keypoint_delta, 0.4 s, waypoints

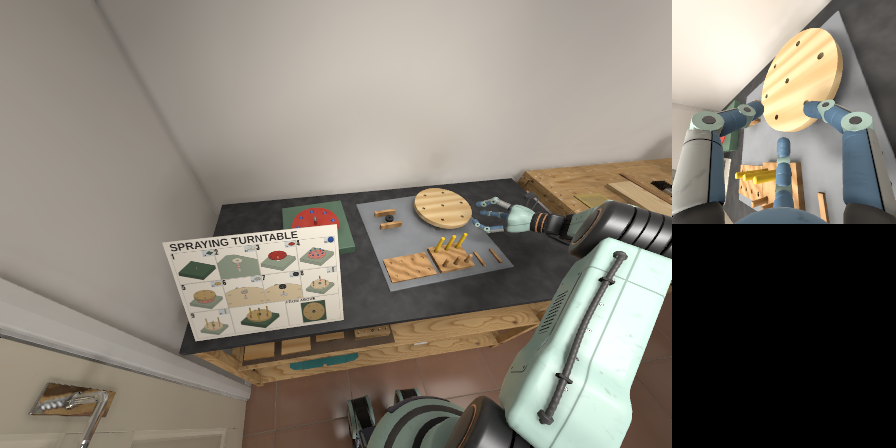R 521 576 569, -59 44 68, 32 90 -29, 52, tips 0 -34 147, 29 17 146, -30 17 147. Base. Camera 692, 0 74 67, 100 0 0

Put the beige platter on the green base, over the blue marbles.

R523558492503492502493487506t500500500i500500500m501501500
